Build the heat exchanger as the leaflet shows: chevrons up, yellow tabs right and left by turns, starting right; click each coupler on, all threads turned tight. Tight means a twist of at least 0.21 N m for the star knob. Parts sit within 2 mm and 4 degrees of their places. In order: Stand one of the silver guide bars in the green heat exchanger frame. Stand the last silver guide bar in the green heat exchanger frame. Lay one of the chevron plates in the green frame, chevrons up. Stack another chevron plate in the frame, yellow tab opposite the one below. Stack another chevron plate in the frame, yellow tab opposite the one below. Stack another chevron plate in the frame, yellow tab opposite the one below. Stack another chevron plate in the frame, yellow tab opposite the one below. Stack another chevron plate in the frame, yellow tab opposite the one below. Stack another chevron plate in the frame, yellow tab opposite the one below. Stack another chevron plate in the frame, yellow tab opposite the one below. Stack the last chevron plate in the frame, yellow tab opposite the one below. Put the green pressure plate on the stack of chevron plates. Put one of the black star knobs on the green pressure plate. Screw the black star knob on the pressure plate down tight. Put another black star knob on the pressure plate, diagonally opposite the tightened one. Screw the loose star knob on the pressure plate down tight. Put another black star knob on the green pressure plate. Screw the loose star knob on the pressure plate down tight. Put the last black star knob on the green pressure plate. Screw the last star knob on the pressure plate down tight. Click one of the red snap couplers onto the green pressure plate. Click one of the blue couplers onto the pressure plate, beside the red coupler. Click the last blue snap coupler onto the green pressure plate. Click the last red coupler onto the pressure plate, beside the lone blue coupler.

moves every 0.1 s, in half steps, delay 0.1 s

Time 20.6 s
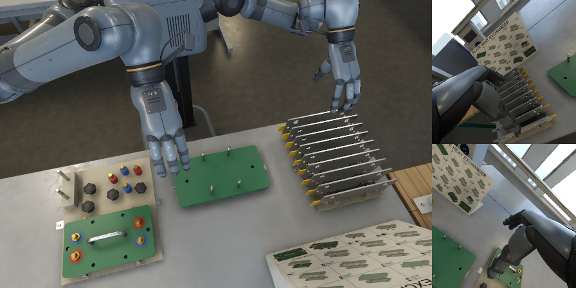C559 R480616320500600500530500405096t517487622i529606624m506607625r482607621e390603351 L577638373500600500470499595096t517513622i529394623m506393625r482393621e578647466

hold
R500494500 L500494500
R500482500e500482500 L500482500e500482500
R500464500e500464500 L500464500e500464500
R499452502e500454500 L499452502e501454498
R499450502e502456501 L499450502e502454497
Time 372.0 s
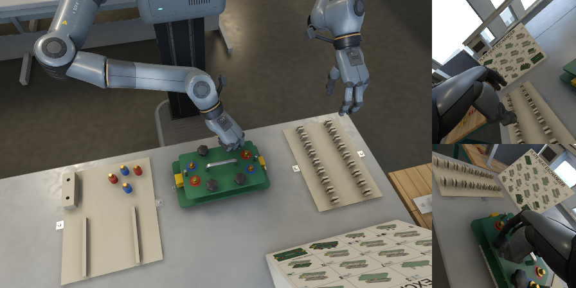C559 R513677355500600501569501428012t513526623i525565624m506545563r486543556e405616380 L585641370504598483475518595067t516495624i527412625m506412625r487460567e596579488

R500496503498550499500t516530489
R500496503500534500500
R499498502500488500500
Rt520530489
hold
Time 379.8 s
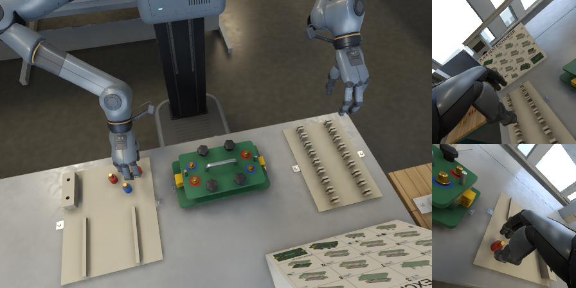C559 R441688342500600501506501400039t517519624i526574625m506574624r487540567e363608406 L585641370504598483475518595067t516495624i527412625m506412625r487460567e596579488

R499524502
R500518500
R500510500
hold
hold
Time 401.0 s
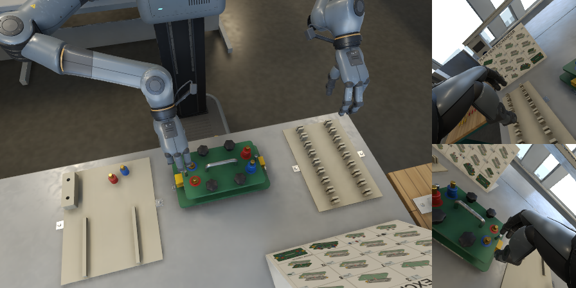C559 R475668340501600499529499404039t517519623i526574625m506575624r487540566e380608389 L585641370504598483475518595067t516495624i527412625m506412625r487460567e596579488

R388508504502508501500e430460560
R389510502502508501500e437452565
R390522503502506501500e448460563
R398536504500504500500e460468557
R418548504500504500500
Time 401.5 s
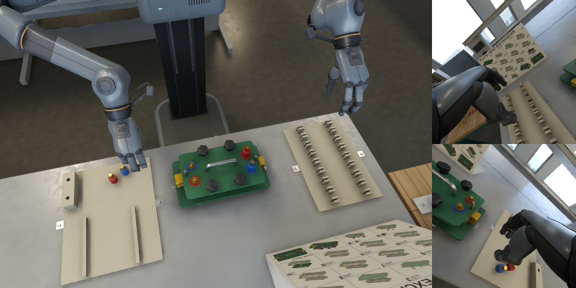C559 R445671341500600500523500403039t517519623i526574625m506575624r487540566e362597406 L585641370504598483475518595067t516495624i527412625m506412625r487460567e596579488

R439552502
R463542503
R478526499
R493512500
R497504500
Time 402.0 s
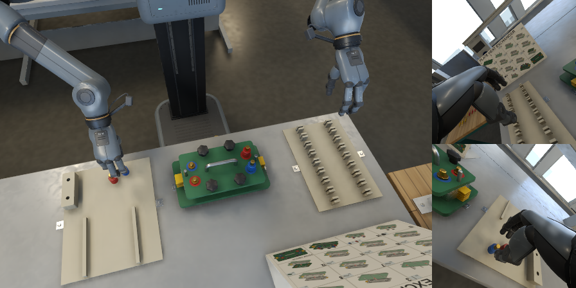C559 R430682341500600500521500402039t517519623i526574625m506575624r487540566e357596413 L585641370504598483475518595067t516495624i527412625m506412625r487460567e596579488

hold
hold
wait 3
R502508501
R502518501
R500526500
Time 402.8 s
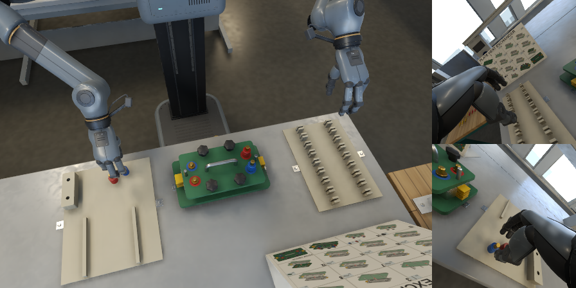C559 R430683341500600500521500402039t517519623i526574625m506575624r487540566e357597413 L585641370504598483475518595067t516495624i527412625m506412625r487460567e596579488

R501530498
R500532500
R500530500
R500524500
R499520502
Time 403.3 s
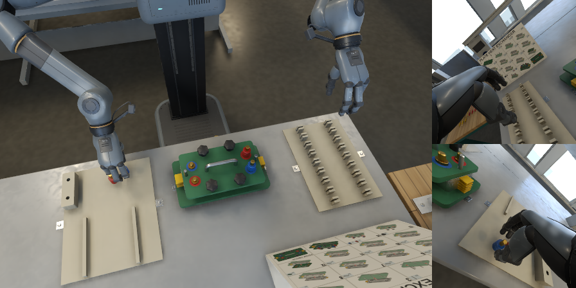C559 R430691341500600500521500402039t517519623i526574625m506575624r487540566e358602412 L585641370504598483475518595067t516495624i527412625m506412625r487460567e596579488

hold
R500502500
hold
Rt500505500i499494500m500495500
hold
Rt500505500i499494500m500495500
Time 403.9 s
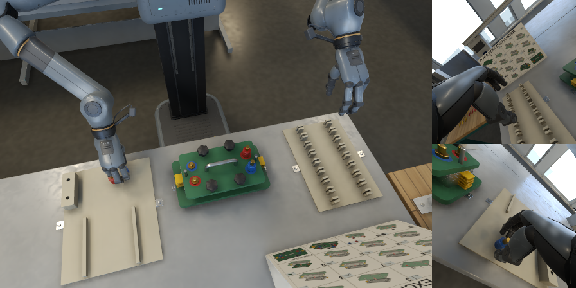C559 R430693341500600500521500402036t517520623i526573625m506573624r487540566e358604411 L585641370504598483475518595067t516495624i527412625m506412625r487460567e596579488

Rt500504500i499494500m500495500
Rt500503500i499494500m500495500
Rt500503500i499494499m500495500
Rt500504500i499494499m500495500
Ri499494500m500495500
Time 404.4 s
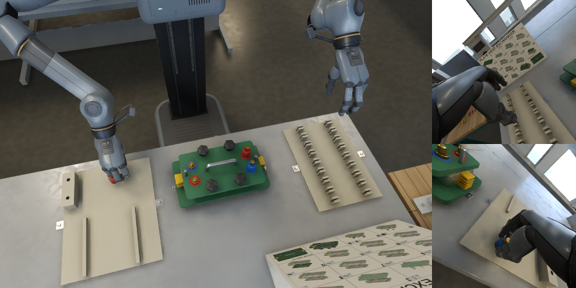C559 R430693341500600500521500402021t517526623i525563625m506565624r487540566e358604411 L585641370504598483475518595067t516495624i527412625m506412625r487460567e596579488

Rt500499500i500501500m500495500
Rt500503499i500499499m500499499
Rt501510497i500496498m500498498r500500499
Rt501514497i500494498m500497498r500500497
Rt501512498
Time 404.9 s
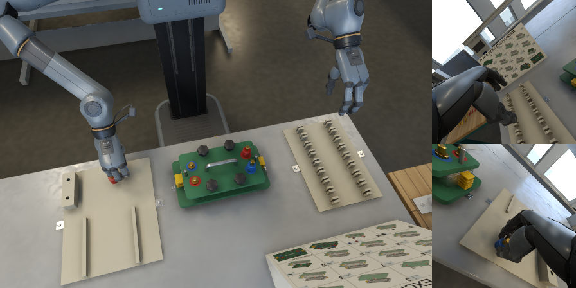C559 R430693341500600500521500402018t517527623i525561624m506562624r487540566e358603411 L585641370504598483475518595067t516495624i527412625m506412625r487460567e596579488

R500500500t501510498r500500497
Rm500495498r500500497
hold
Rr500500497
R500490500
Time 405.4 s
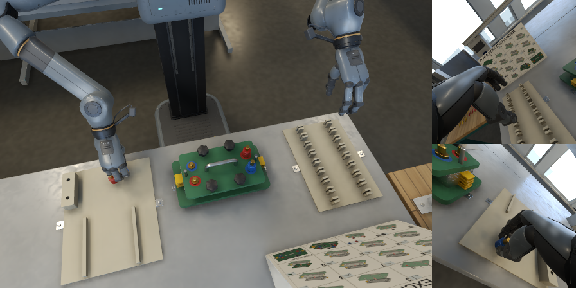C559 R430693341500600500521500402016t516529623i525561624m506562624r487540561e358604411 L585641370504598483475518595067t516495624i527412625m506412625r487460567e596579488

R500472500r500501497
R501450498
R504432501
R513422500r500501499
R525414496t502511497
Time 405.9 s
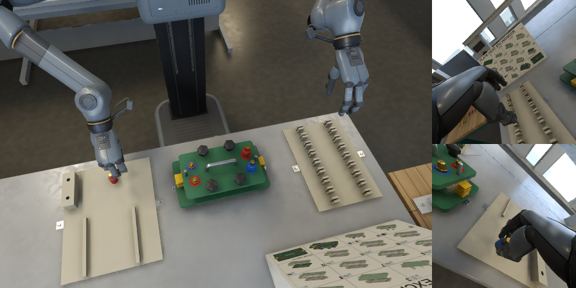C559 R430684341500600500521500402016t516529623i525561624m506562624r487541558e357598413 L585641370504598483475518595067t516495624i527412625m506412625r487460567e596579488

R545420496502496501500t502510497r500501499
R568440496502490501500e522494467
R586462494500488500500
R595478493500486500500
R596488494500484500500
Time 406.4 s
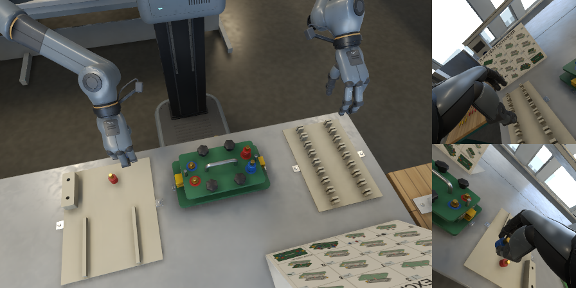C559 R445666340500600500527500404016t517529623i525561624m506562624r486543557e361594407 L585641370504598483475518595067t516495624i527412625m506412625r487460567e596579488

R598492496500484500500
R598496496500484500500
R599498494498484499500e566522445
R591504495498486499500e566520452
R580510497498492499500t501511497i499493498m500495498
